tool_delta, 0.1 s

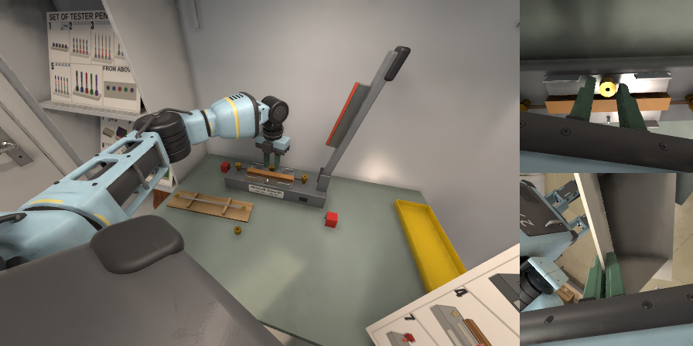R 397 202 -73, -47 87 -16, 82 50 28, 3. L 45 393 532, 1 100 1, 85 -1 -53, 29. Base. Head 37 39. Camera 483, 0 63 78, 100 0 0

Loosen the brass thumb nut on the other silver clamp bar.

R500500499501500500498 L500500500500500500473 B500500500 E500500
